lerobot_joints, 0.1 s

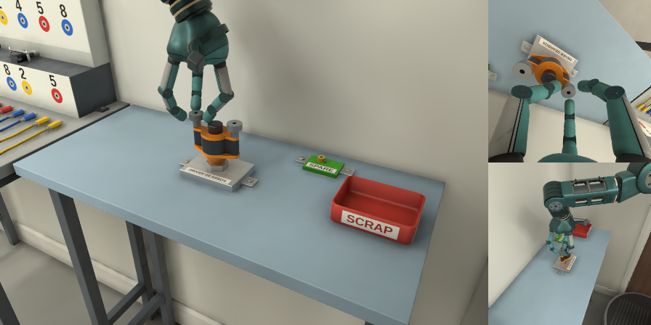R joints -39 37 48 -29 -99 -66, 471 272 117, -3 13 -99, -24 96 14, 32, tips 0 -24 152, 21 12 152, -21 12 153. Torso joints 830. Base. Camera 54 -204 393, 64 56 -52, 66 -75 -1
{"j1.pos": -39.1, "j2.pos": 36.8, "j3.pos": 48.4, "j4.pos": -29.3, "j5.pos": -98.7, "j6.pos": -66.0, "grip.pos": 22, "thumb_x.pos": 0.0, "thumb_y.pos": -24.4, "thumb_z.pos": 151.8, "index_x.pos": 20.7, "index_y.pos": 12.0, "index_z.pos": 152.2, "middle_x.pos": -21.0, "middle_y.pos": 12.1, "middle_z.pos": 152.7, "t1.pos": 830.1, "forward.pos": 0.0, "left.pos": 0.0, "turn_left.pos": 0.0}

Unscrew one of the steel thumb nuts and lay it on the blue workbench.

{"j1.pos": -37.5, "j2.pos": 42.3, "j3.pos": 38.0, "j4.pos": -19.2, "j5.pos": -106.2, "j6.pos": -37.1, "grip.pos": 22, "thumb_x.pos": 0.0, "thumb_y.pos": -25.4, "thumb_z.pos": 152.8, "index_x.pos": 21.0, "index_y.pos": 12.4, "index_z.pos": 152.3, "middle_x.pos": -21.3, "middle_y.pos": 12.6, "middle_z.pos": 152.9, "t1.pos": 830.1, "forward.pos": -0.2, "left.pos": 0.0, "turn_left.pos": 0.0}
